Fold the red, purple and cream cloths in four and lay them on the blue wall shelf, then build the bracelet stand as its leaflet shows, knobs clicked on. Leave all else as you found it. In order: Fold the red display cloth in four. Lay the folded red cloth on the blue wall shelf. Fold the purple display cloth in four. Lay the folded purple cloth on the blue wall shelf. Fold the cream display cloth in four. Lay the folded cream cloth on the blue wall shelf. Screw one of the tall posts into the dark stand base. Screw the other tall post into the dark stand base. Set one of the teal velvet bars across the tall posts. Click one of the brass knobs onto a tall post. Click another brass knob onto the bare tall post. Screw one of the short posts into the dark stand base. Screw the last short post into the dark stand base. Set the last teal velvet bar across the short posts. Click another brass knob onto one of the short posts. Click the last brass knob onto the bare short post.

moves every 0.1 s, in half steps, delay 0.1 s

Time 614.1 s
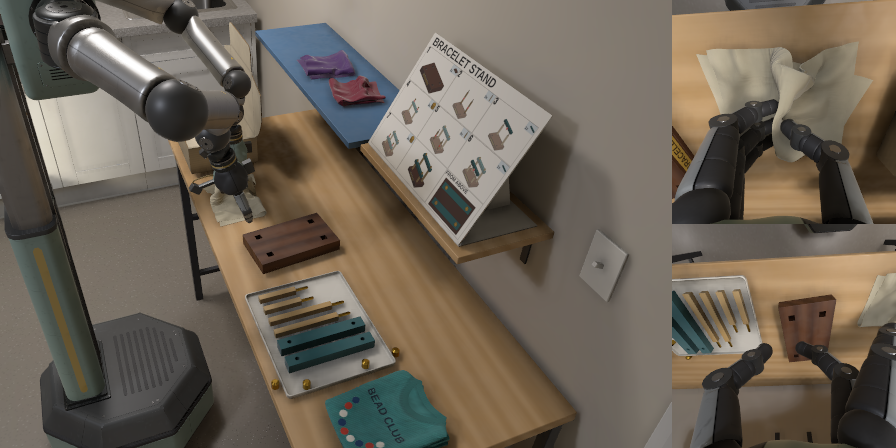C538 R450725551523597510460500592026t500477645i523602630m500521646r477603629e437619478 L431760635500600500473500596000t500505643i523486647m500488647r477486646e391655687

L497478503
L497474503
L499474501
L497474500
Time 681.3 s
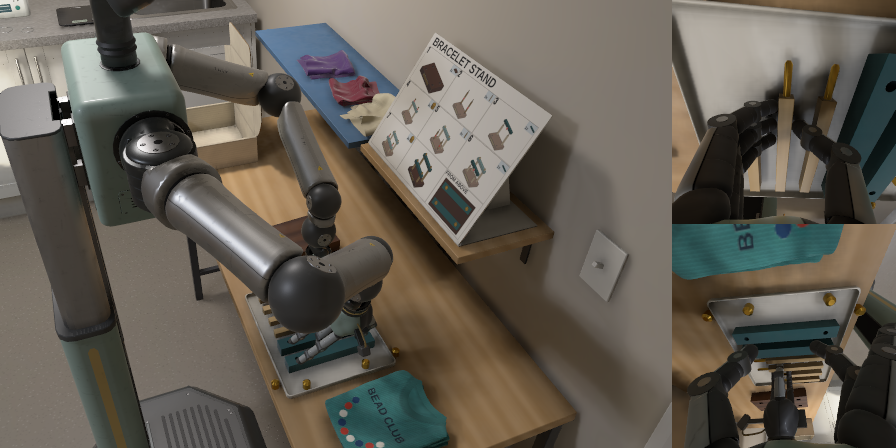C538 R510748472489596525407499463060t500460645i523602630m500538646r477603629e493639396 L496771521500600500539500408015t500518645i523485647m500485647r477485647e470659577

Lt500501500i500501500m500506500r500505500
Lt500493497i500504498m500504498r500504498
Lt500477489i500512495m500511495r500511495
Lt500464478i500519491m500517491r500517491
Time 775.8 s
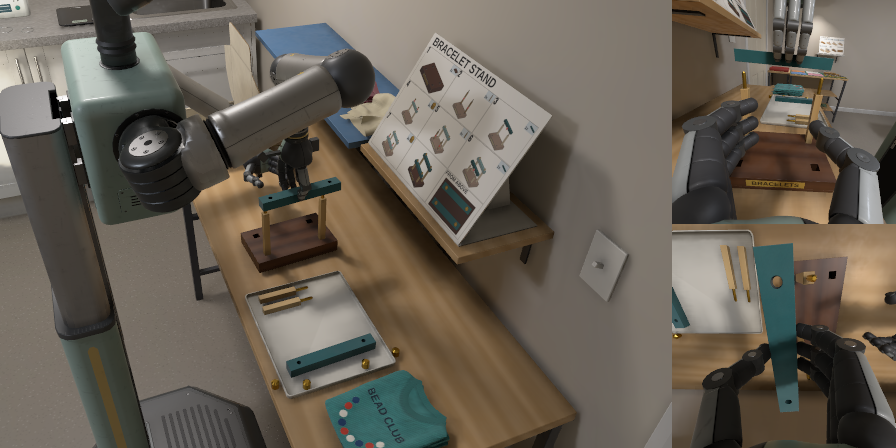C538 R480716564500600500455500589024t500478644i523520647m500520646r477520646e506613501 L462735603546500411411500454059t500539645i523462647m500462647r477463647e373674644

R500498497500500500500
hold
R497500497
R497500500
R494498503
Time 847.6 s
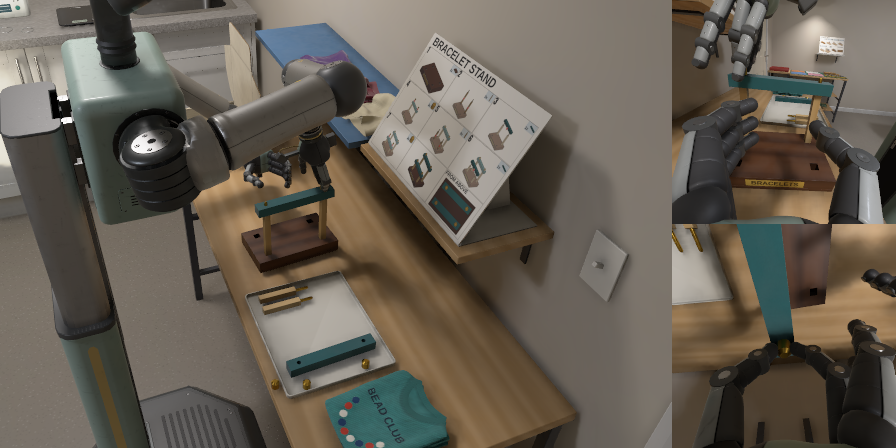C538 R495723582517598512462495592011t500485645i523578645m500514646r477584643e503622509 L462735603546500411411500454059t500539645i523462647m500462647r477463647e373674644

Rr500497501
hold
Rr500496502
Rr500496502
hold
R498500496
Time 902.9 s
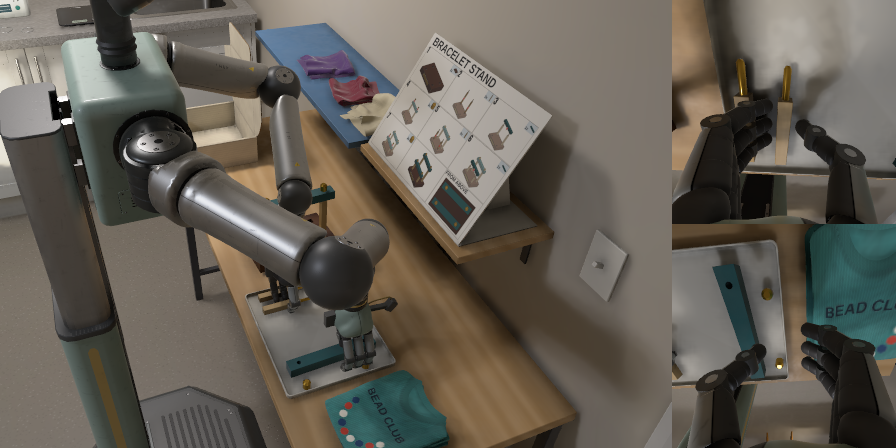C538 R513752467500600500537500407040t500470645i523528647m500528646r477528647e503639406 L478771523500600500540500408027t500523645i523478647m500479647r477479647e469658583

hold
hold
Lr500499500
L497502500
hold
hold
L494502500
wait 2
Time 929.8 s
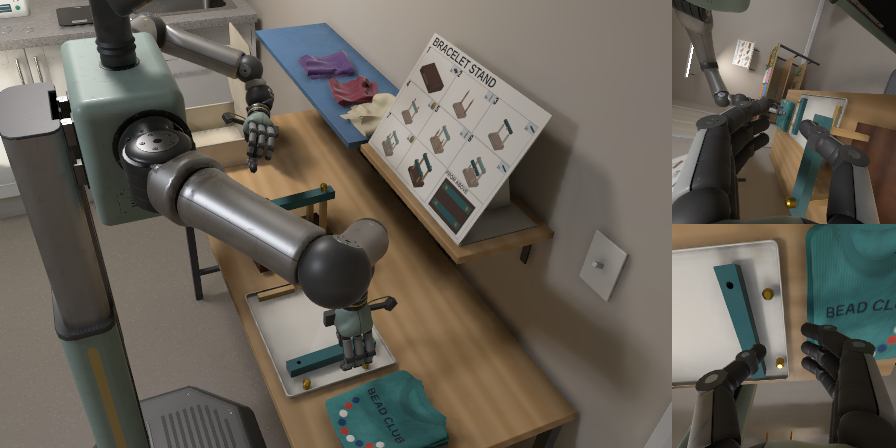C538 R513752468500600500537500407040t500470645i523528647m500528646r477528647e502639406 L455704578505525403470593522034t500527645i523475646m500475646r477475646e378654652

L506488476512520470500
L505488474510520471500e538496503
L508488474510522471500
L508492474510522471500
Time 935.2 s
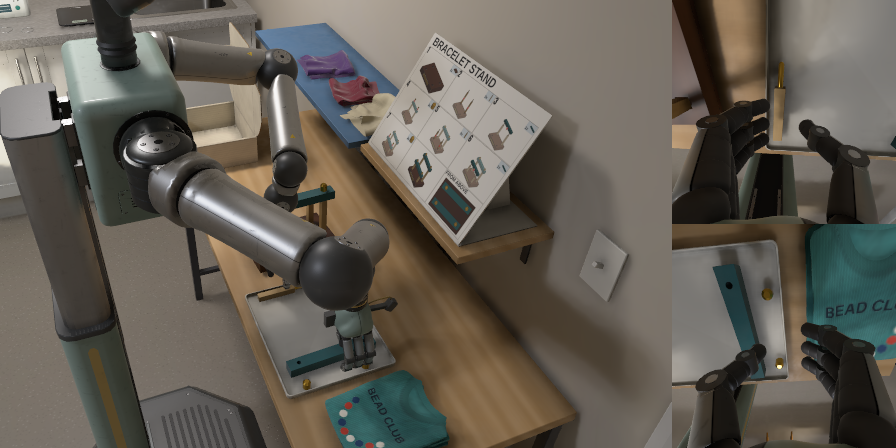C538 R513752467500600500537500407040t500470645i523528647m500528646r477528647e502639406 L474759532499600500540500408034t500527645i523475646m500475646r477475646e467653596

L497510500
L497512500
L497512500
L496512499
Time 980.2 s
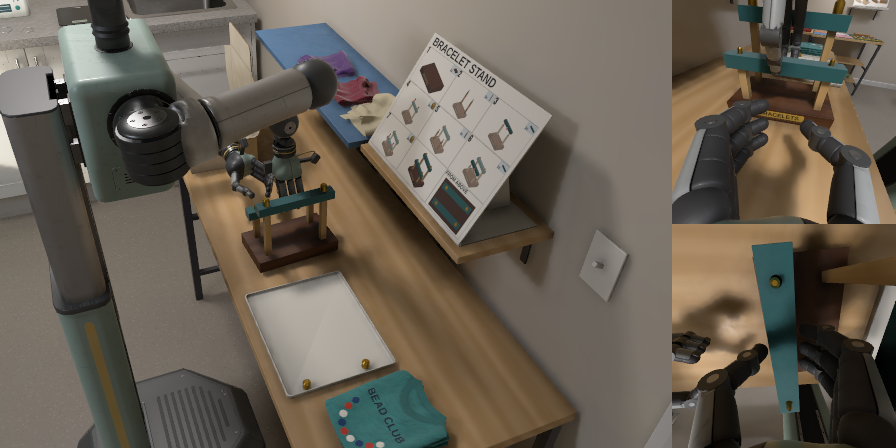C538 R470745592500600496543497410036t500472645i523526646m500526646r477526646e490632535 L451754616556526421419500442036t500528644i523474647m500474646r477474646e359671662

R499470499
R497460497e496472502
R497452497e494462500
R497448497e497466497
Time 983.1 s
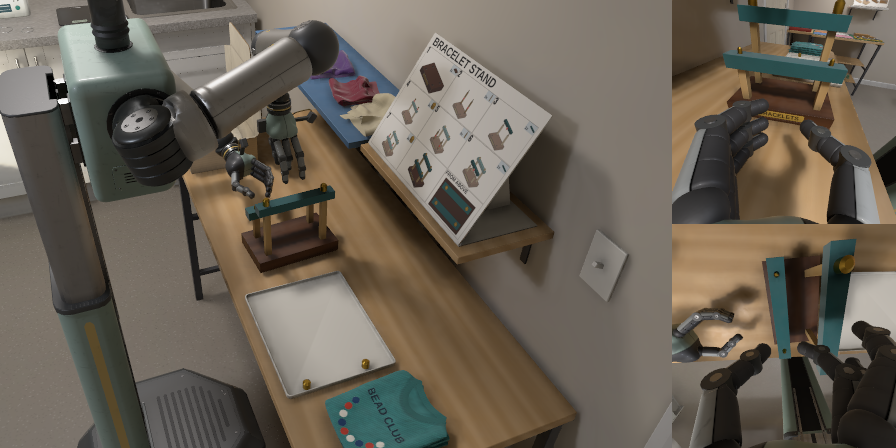C538 R468715591500600496544496410030t500475645i523581640m500523646r477581640e490612530 L451754616556526421419500442036t500528644i523474647m500474646r477474646e359671662

R501498490500502500500i500504499r500505498
R504498481500504500500i500504499r500505498
R508500469501510501500i500505498r500505498
R513500454501516501500i500505498r500505498
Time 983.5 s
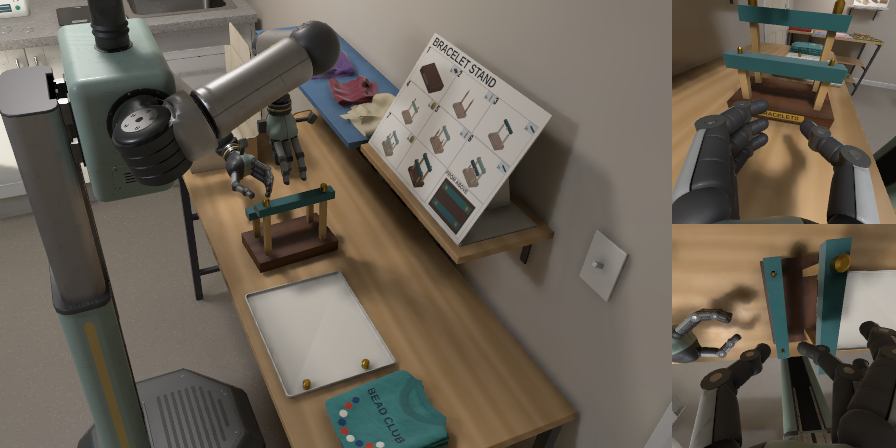C538 R469715590500600495542496410030t500475645i523587638m500523646r477589637e491612529 L450754616556526421419500442036t500528644i523474647m500474646r477474646e359671662

R518498437503520500500i500505498r500505497
R522498427501524499500i500505498r500505497
R523498423500526500500i500505497r500505497
R523498423500526500500i500505496
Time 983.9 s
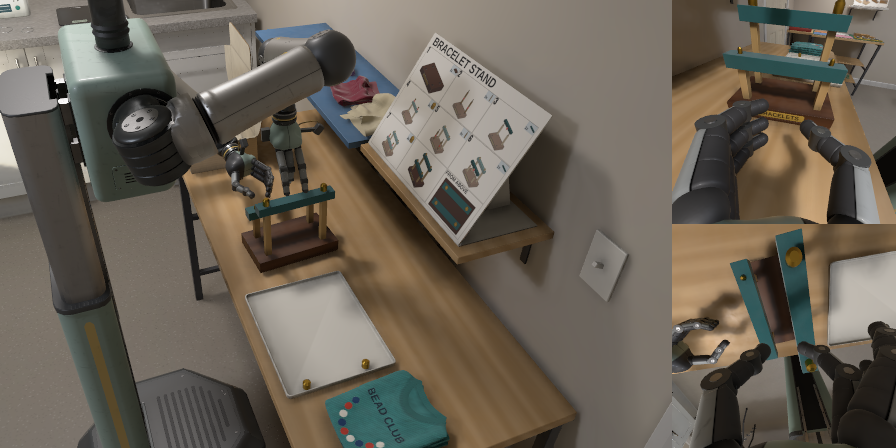C538 R473715578499600497528497404030t500475645i523594635m500523646r477595634e499612518 L451754616556526421419500442036t500528644i523474647m500474646r477474646e359671662

R525498424501526501500i500505496r500504497e522480433
R526500423503526500500r500503497e515472432
R525498427501526499500i500502499r500503498
R525498427500528500500i500502499
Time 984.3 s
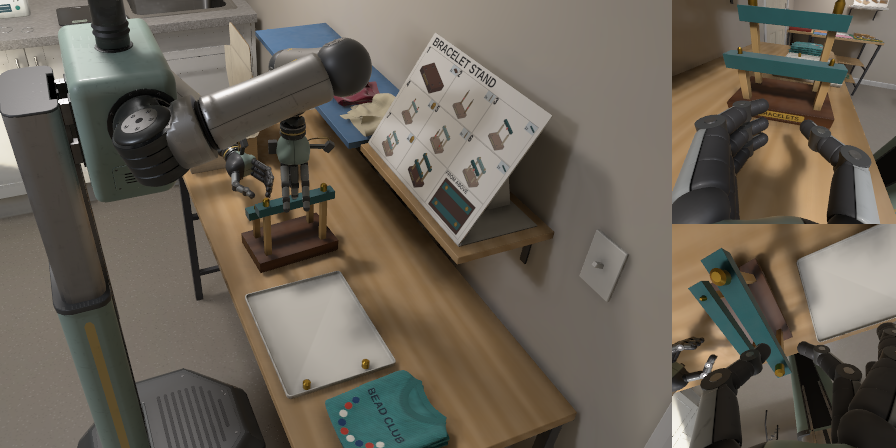C538 R479715562499600498509498400030t500475645i523599631m500523646r477600631e505609502 L451754616556526421419500442036t500528644i523474647m500474646r477474646e359671662

R526498428501528501500
R529500428501528501500
R528504430500528500500
R526508431500528500500
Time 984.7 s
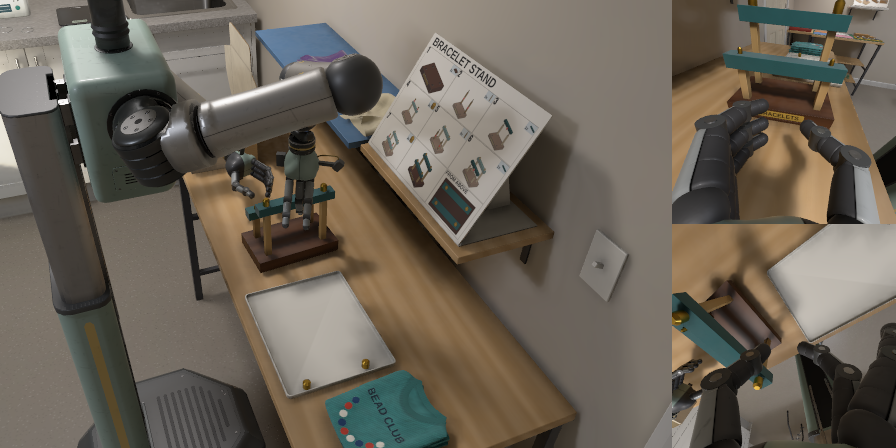C538 R485715547498600499488499401030t500475645i523602630m500523646r477602629e508610485 L451754616556526421419500442036t500528644i523474647m500474646r477474646e359671662

R528516433499530501500
R529524434499530501500e502514433
R531530435500530500500
R532534437500530500500e501536429
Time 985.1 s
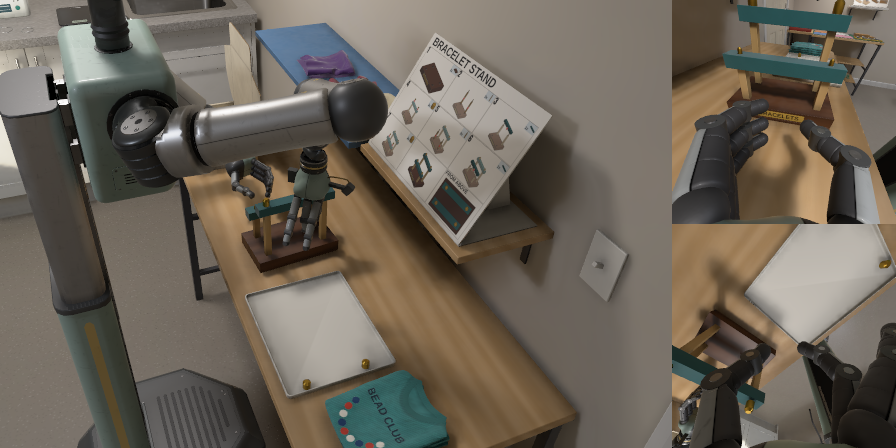C538 R491719533497600499466498406030t500475645i523602630m500523646r477602630e509613469 L450754616556526421419500442036t500528644i523474647m500474646r477474646e359671662

R531538435500532500500
R531542435499532501500
R532542440501530501500
R532542440501530501500
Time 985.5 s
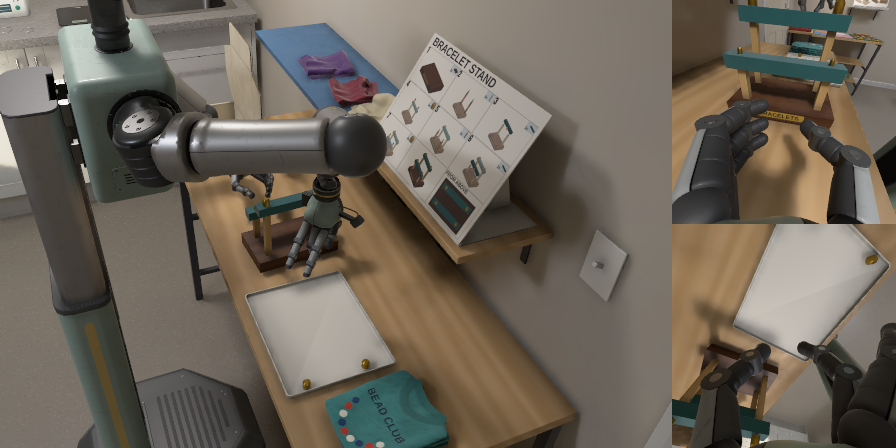C538 R499727519496600499445497417030t500475645i523602630m500523646r477602630e509621455 L451754616556526421419500442036t500528644i523474647m500474646r477474646e359671662

R531540441500530500500
R529542443500530500500
R531540444500530500500
R532540442500530500500
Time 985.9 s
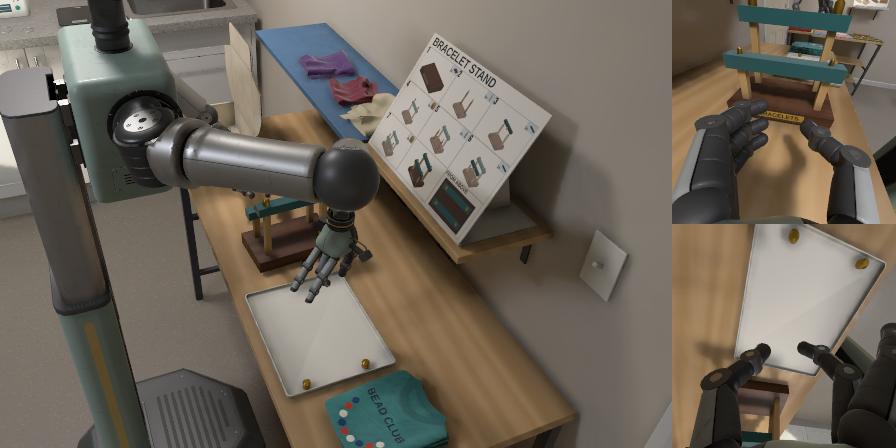C538 R506736506495600500427497431030t500475645i523602630m500523646r477602630e505627442 L451754616556526422419500442036t500528644i523474647m500474646r477474646e359671662

R529540445501530501500e479534453
R529542445501530501500e479542455
R531544447500528500500e479536467
R531544447501528499500
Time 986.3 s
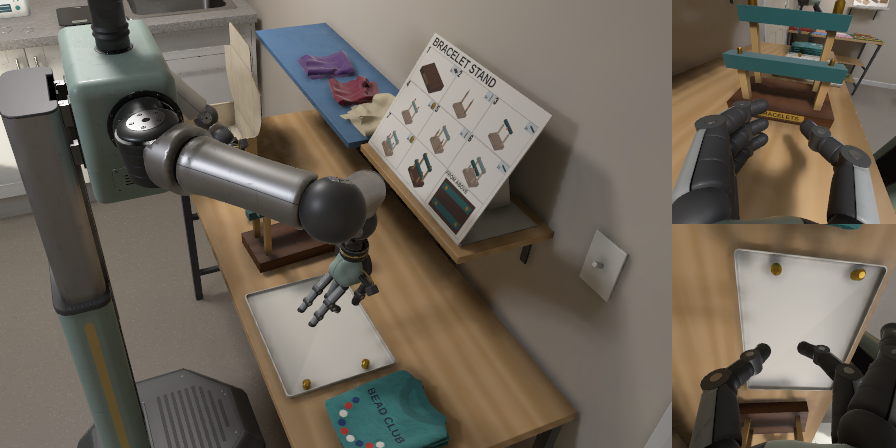C538 R513746494494600502414496450030t500475645i523602630m500523646r477602630e501635432 L451754616556526422419500442036t500528644i523474647m500474646r477474646e358671662

R531544450503530500500
R531544450501530501500
R527540457500524500500
R519532468501518499500
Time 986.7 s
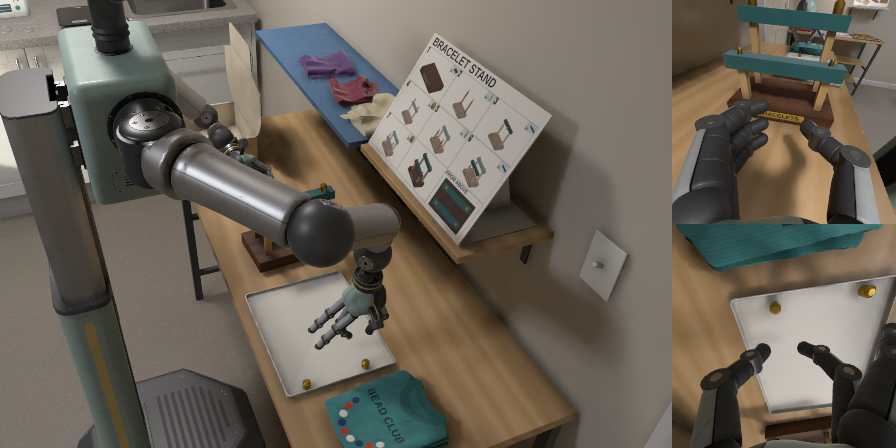C538 R520756483494600504405495470030t500475645i523602630m500523646r477602630e497640427 L451753616556526422419500442036t500528644i523474647m500474646r477474646e358671662

R511520480501512499500
R507510487500508500500
R503504494
hold
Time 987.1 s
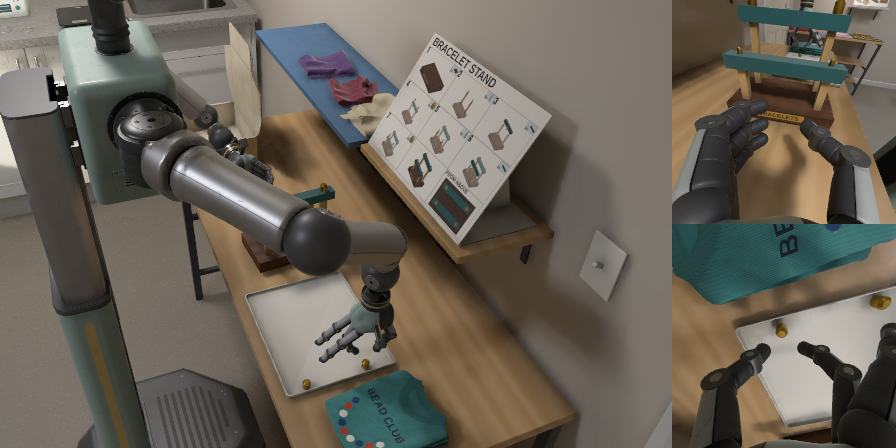C538 R524761478495600504402496480030t500475645i523602630m500523646r477602630e496642425 L451753615556526422419500442036t500528644i523474647m500474646r477474646e358671662

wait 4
R497498500
hold
R499498501
hold
hold
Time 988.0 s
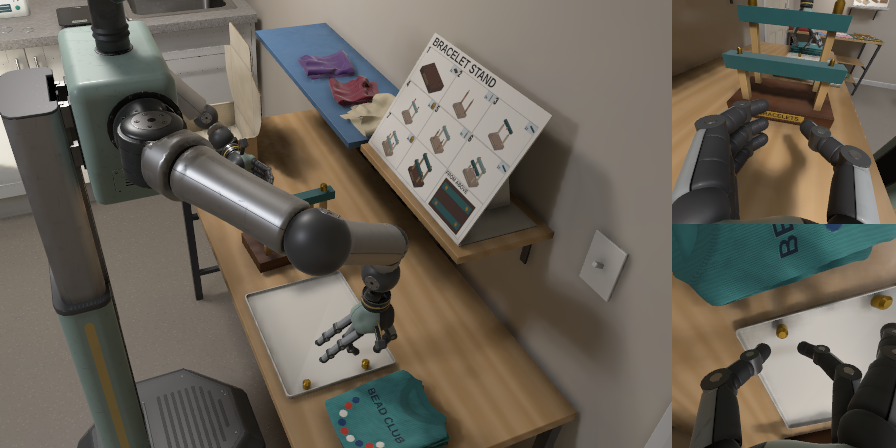C538 R524761478495600504402496480030t500475645i523602630m500523646r477602630e496643426 L451754616556526422419500442036t500528644i523474647m500474646r477474646e358671662

R499500499
R499502499
R499506499
R500510497
R501514496
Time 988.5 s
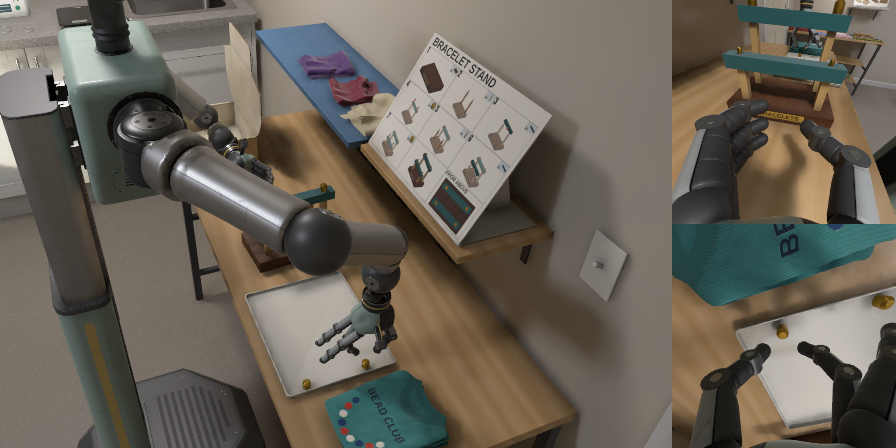C538 R524762478495600504402496480030t500475645i523602630m500523646r477602630e496643426 L451754616556526422419500442036t500528644i523474647m500474646r477474646e358671662

R501516496
R499518499
R497518500
R499518499
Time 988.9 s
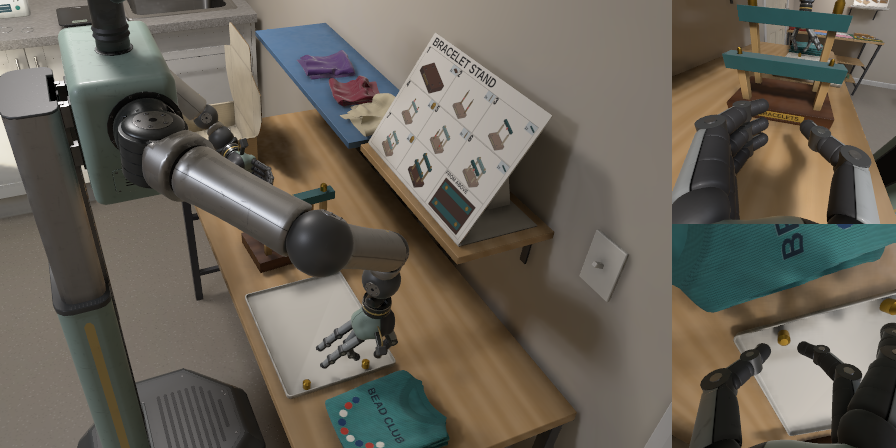C538 R524766477495600504402495480030t500475645i523602630m500523646r477602630e497645427 L451754616556526422419500442036t500528644i523474647m500474646r477474646e358671662

R499518499
R499516499
R499510499
R499506499
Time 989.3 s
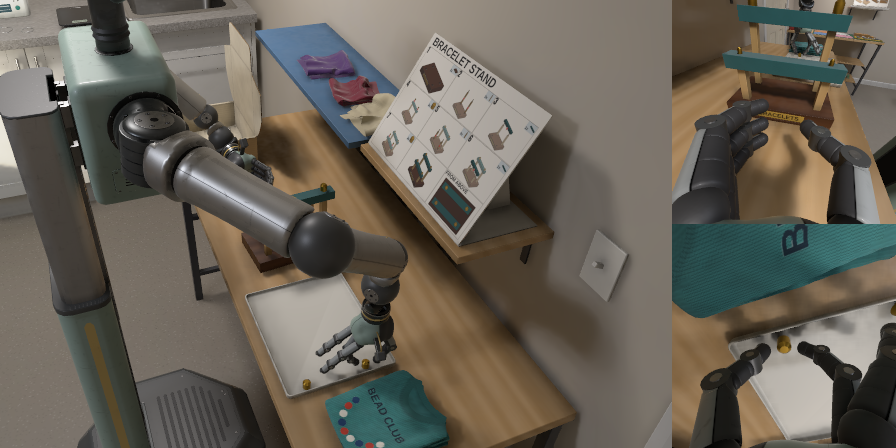C538 R524770477495600504402496480030t500475645i523602630m500523646r477602630e498647429 L451754616556526422419500442036t500528644i523474647m500474646r477474646e358671662

R500504500e506498511
hold
hold
hold
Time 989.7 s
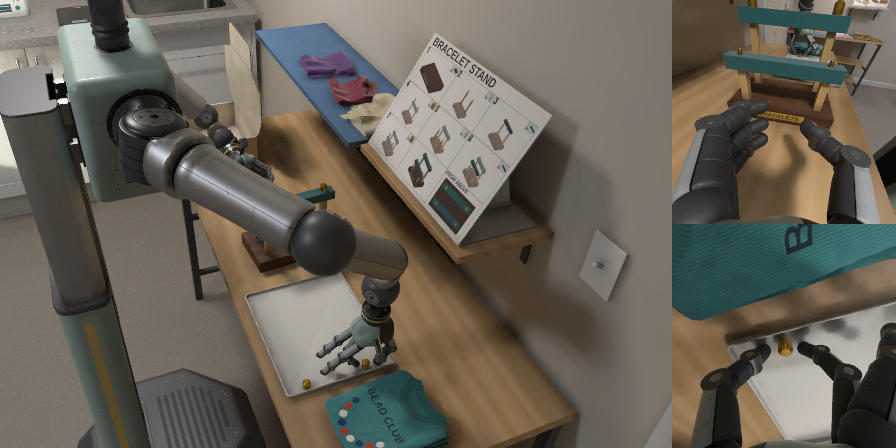C538 R524771477495600504402496480030t500475645i523602630m500523646r477602630e498646430 L451753616556526422419500442036t500528644i523474647m500474646r477474646e359671662

hold
R497498497
hold
R497498497
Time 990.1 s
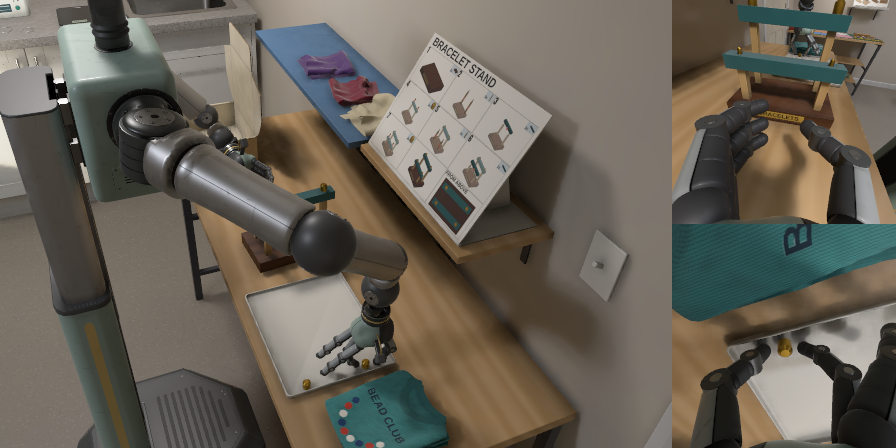C538 R524771477495600504402496480030t500475645i523602630m500523646r477602630e498646430 L451754616556526422419500442036t500528644i523474647m500474646r477474646e359671662

R497498497
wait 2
R499498499t500508500m500496501
Rt500511499m500492498
Rt500511499m500491498
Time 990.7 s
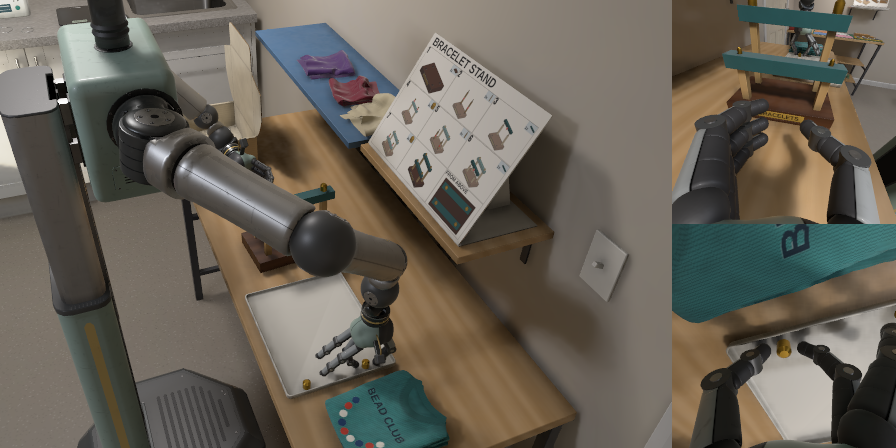C538 R524771477495600504402496480028t500477645i523602630m500523646r477602630e498646429 L451754616556526422419500442036t500528644i523474647m500474646r477474646e359671662

Rt500511498m500491497
Rt500511497m500492498
Rt500511497m500492497
Rt500511497
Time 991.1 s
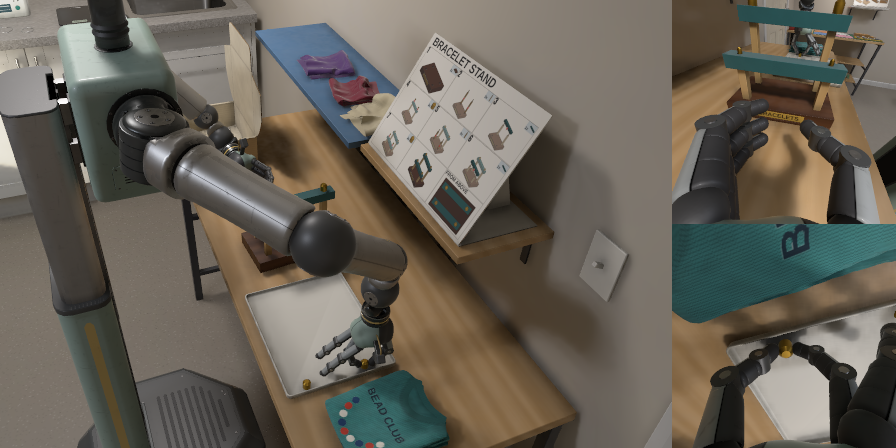C538 R524771477495600504402496480013t500486644i523602630m500517645r477602630e498646429 L451754616556526422419500442036t500528644i523474647m500474646r477474646e359671662

Rt500511497
Rt500512496m500490497
Rt500511496
Rt500510496m500488496
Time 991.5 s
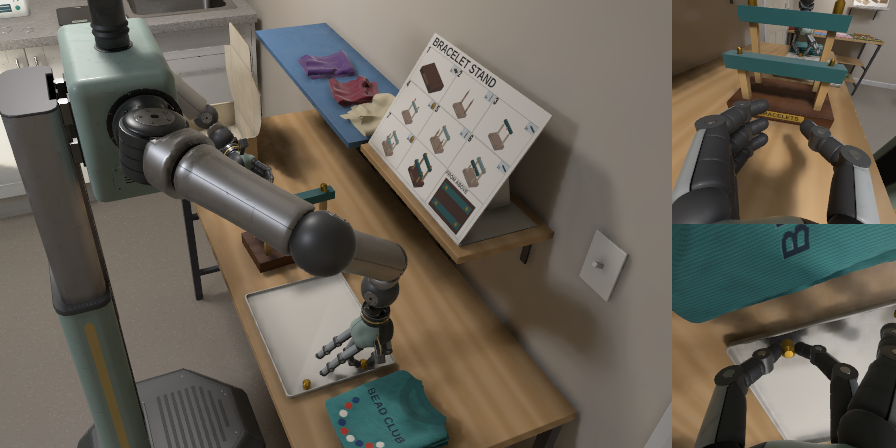C538 R524771477495600504402496480012t500490644i523602630m500520646r477602630e498646429 L451754616556526422419500442036t500528644i523474647m500474646r477474646e359671662

hold
hold
R499498499
R499496499
R497492500
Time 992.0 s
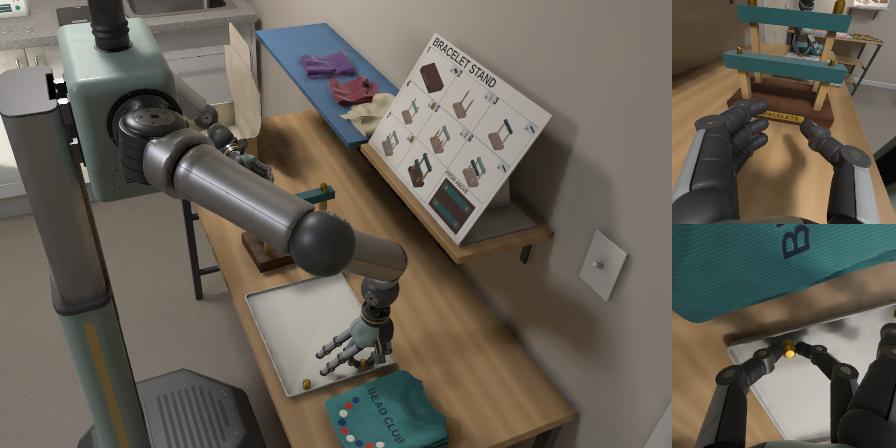C538 R524771477495600504402496480012t500490644i523602630m500520646r477602630e498646429 L451754616556526422419500442036t500528644i523474647m500474646r477474646e359671662

R497488500
R497484500
R499480501
R499478501
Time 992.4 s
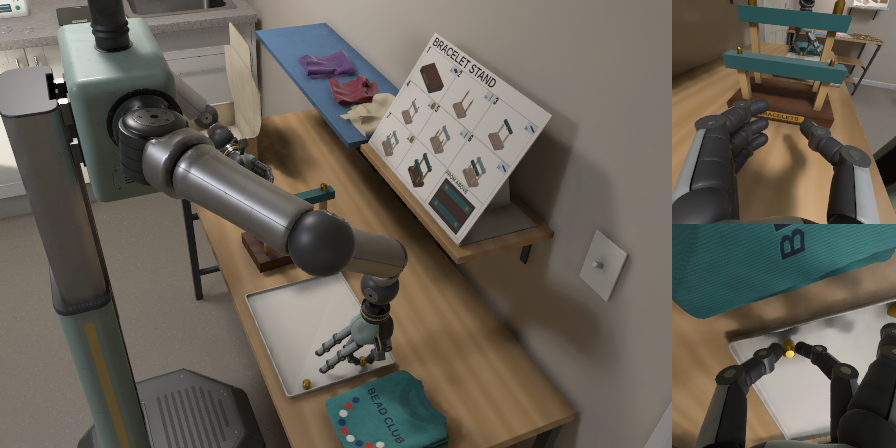C538 R524768477495600504402496480012t500490644i523602630m500520646r477602630e498645428 L451754616556526421419500442036t500528644i523474647m500474646r477474646e359671662

R497480500
R499484499
R499486499
R497490500
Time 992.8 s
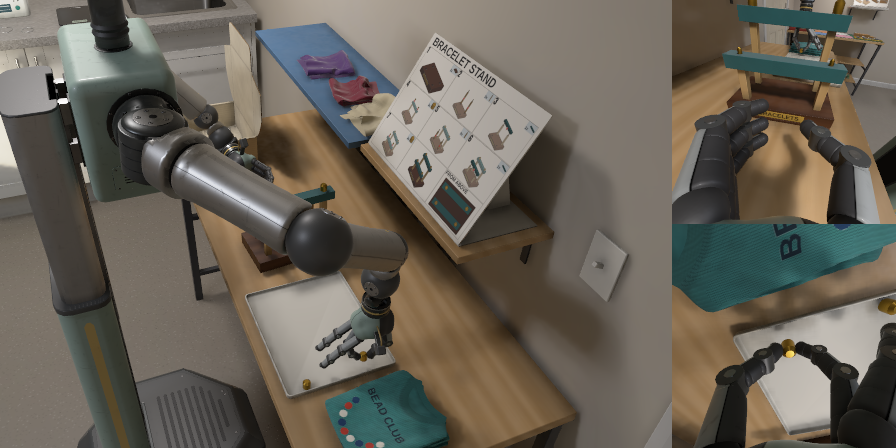C538 R524765477495600504402496480012t500490644i523602630m500520646r477602630e497644427 L451754616556526422419500442036t500528644i523474647m500474646r477474646e359671662

R497494500
hold
hold
R497494503
R493488507
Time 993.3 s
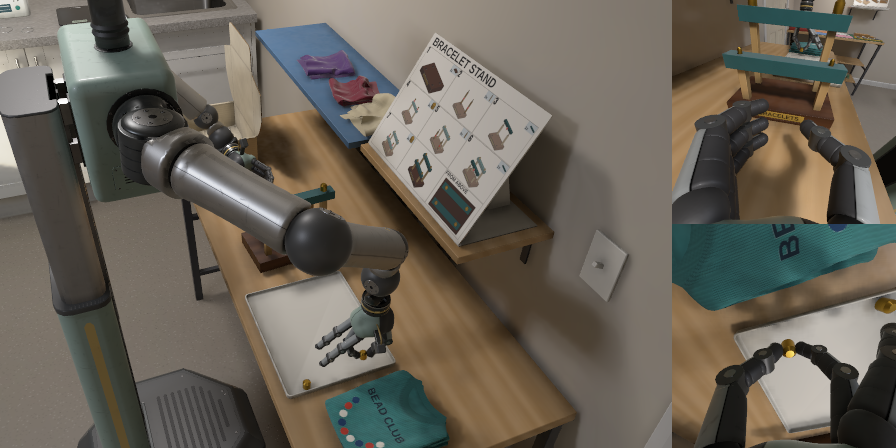C538 R524764477495600504402496480012t500490644i523602630m500520646r477602630e497643426 L451754616556526422419500442036t500528644i523474647m500474646r477474646e359671662

R486482515500502500500
R481474523
R473464532
R467458541499502501500
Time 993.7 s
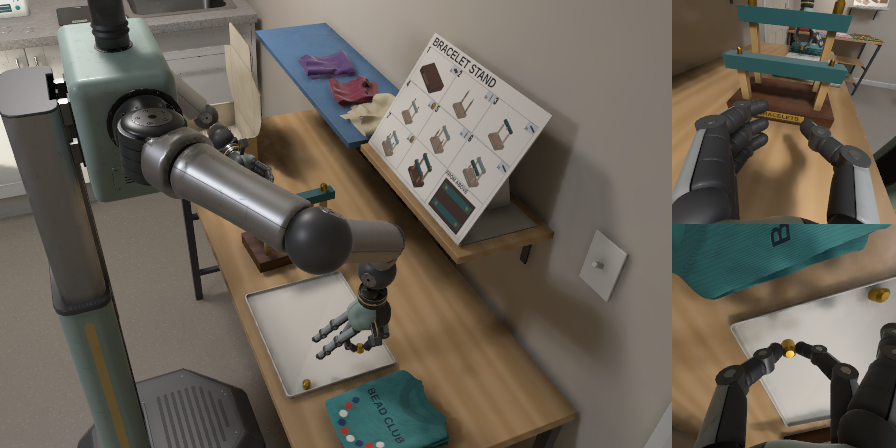C538 R521760480495600504402496481012t500490644i523602630m500520646r477602630e497642426 L451754615556526422419500442036t500528644i523474647m500474646r477474646e359671662

R465456544
R467456543
R466458542500502503500e515480519
R466458545
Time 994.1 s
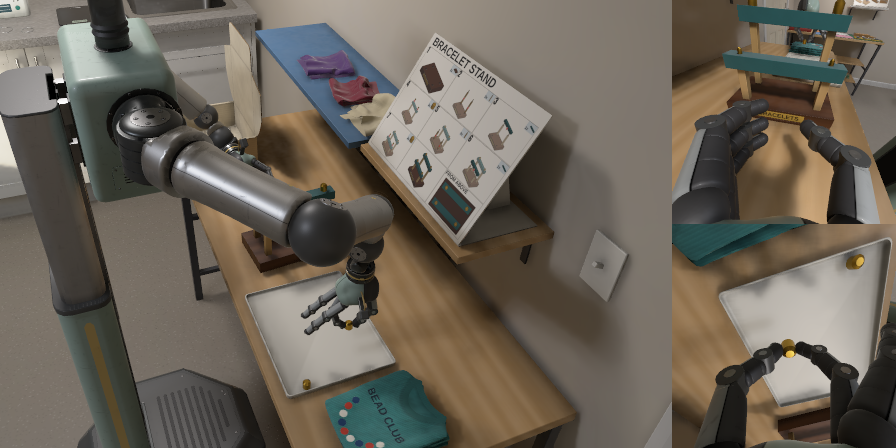C538 R514751490494600504402495482012t500490644i523602630m500520646r477602630e498640428 L451754616556526421419500442036t500528644i523474647m500474646r477474646e359671662

R466458545
R466458545500502500500
R465460544499502501500
R466460545499502501500
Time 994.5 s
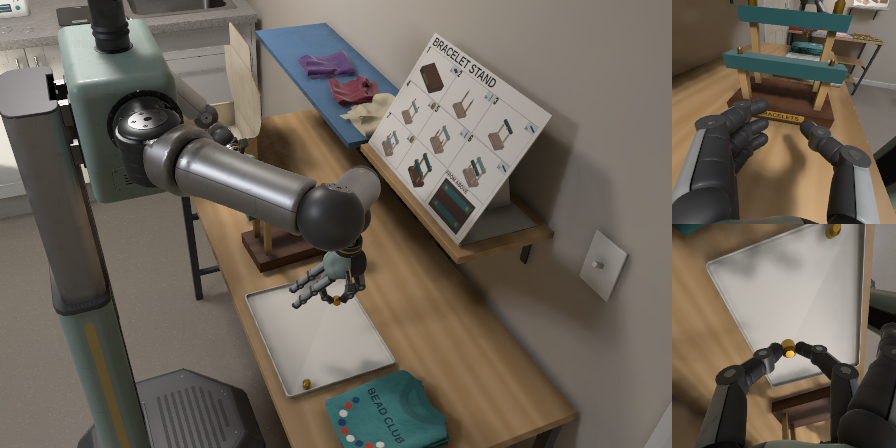C538 R507742500493600504402494483012t500490644i523602630m500520646r477602630e501636433 L451754616556526422419500442036t500528644i523474647m500474646r477474646e359671662

R466460545499502501500
R465456546499502501500
R465456546499504501500
R466454548e518470548
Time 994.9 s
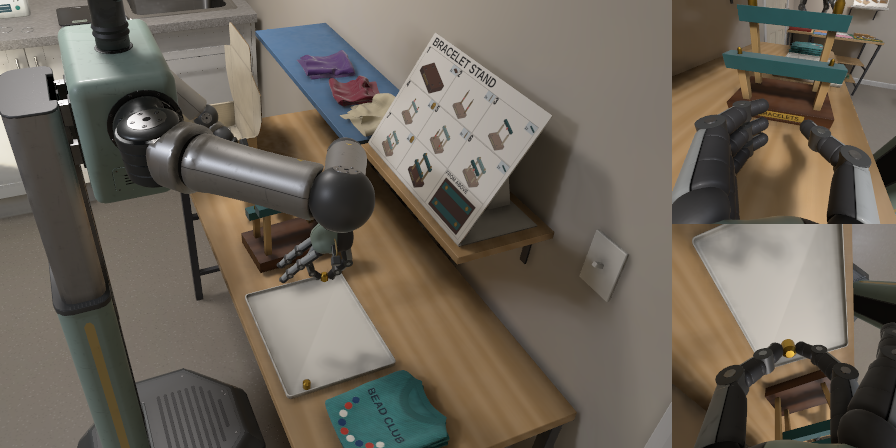C538 R500733510492600503401493485012t500490644i523602630m500520646r477602630e505633441 L451754616556526421419500442036t500528644i523474647m500474646r477474646e359671662

R467454546500502503500e516454550
R466454548499502501500e514452558
R466458548499504501500e512464558
R463462548e509470558
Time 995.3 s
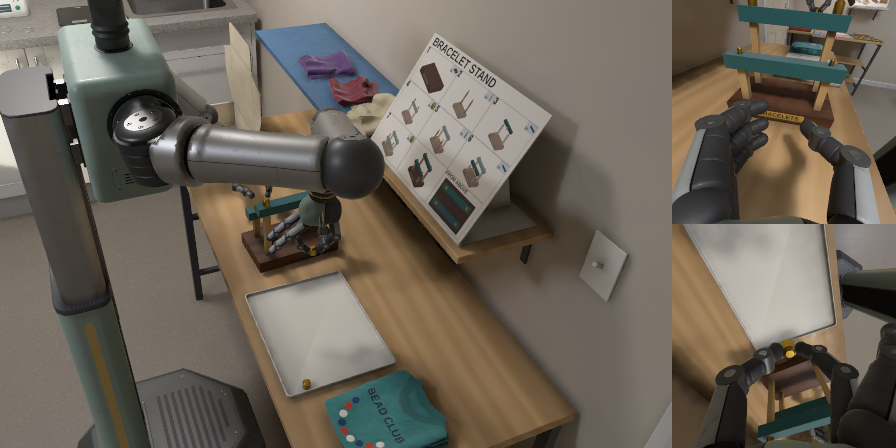C538 R493723521491600503401492487012t500490644i523602630m500520646r477602630e508624452 L451754616556526421419500442036t500528644i523474647m500474646r477474646e359671662

R465466549499502501500e508462562
R465470549499502501500e503458566
R465474549499504501500e502470565
R465482549e502486562
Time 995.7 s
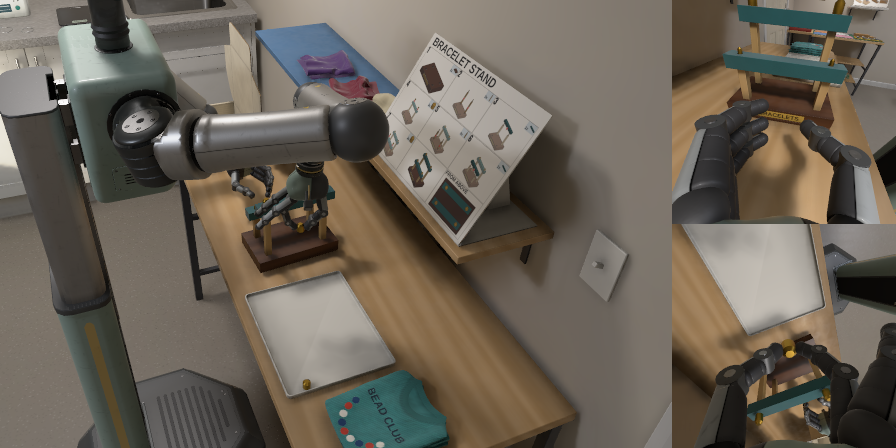C538 R485716532490599502401490489012t500490644i523602630m500520646r477602630e510616465 L451754616556526421419500442036t500528644i523474647m500474646r477474646e359671662

R463490551
R465496552501502501500
R462498552
R459498555
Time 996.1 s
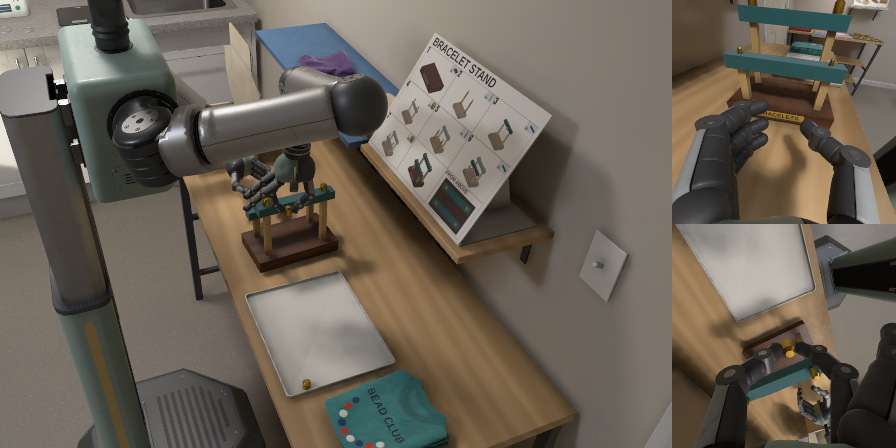C538 R477713544489599501401489491012t500490644i523602630m500520646r477602630e510614479 L451754616556526421419500442036t500528644i523474647m500474646r477474646e359671662

R456500558
R458500559e484498578
R458500559
R458498559501500499500
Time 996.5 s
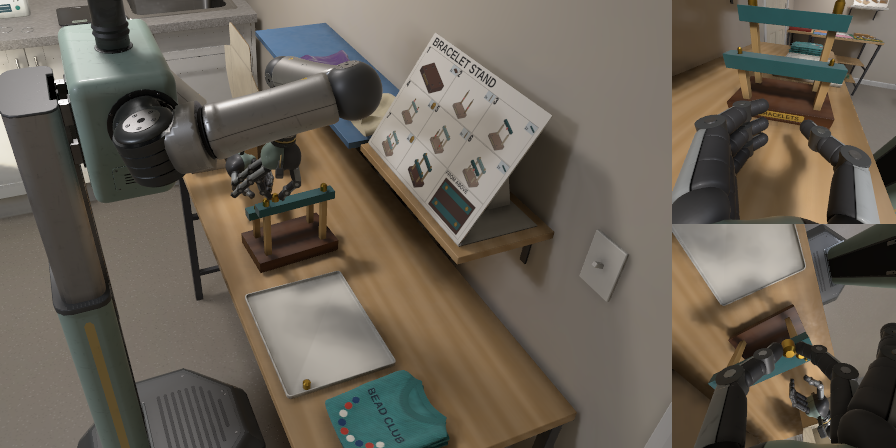C538 R468714557489599501401489491012t500490644i523602630m500520646r477602630e508615495 L451754616556526422419500442036t500528644i523474647m500474646r477474646e359671662

R459498558
R462498555
R466500551
R469504550
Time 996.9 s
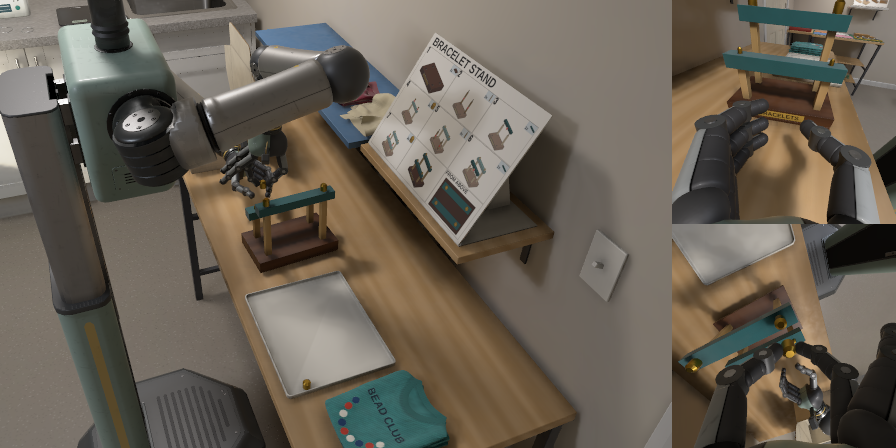C538 R459713570489599501401489491012t500490644i523602630m500520646r477602630e503615511 L450754616556526421419500442036t500528644i523474647m500474646r477474646e359671662

R472520548
R476540543
R485552527
R492558512
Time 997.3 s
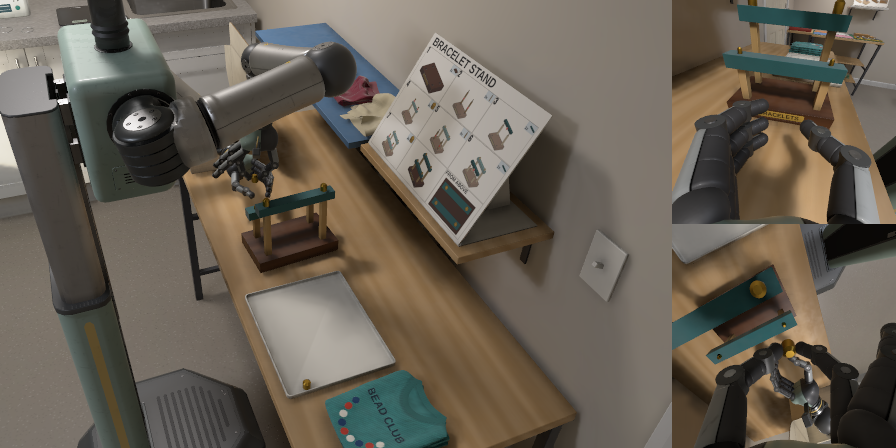C538 R453718581489599501401489492012t500490644i523602630m500520646r477602630e498619522 L450754616556526421419500442036t500528644i523474647m500474646r477474646e359671662

R500554500e493528516
R500544497e493520513
R500530497e495518509
R498518496e500516503
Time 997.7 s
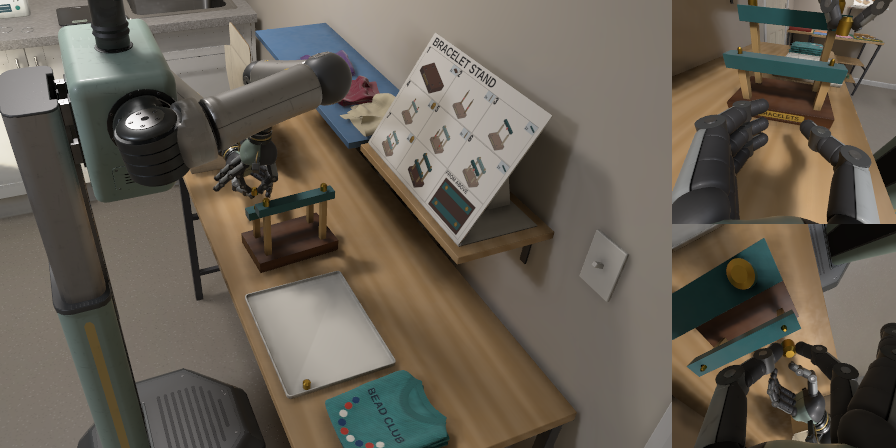C538 R452730583489599501401489492012t500490644i523602630m500520646r477602630e497626526 L451754616556526421419500442036t500528644i523474647m500474646r477474646e359671662

hold
R500500497
hold
hold
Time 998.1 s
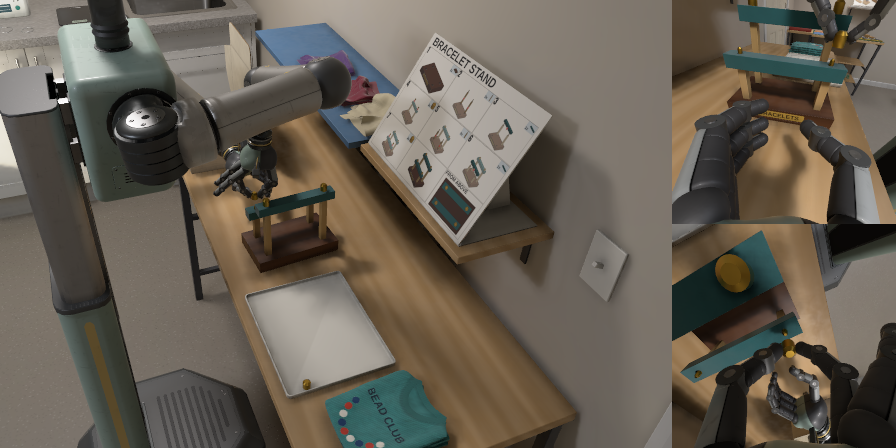C538 R452733583489599501401489492012t500490644i523602630m500520646r477602630e497628526 L450754616556526421419500442036t500528644i523474647m500474646r477474646e359671662

hold
hold
hold
R500498494
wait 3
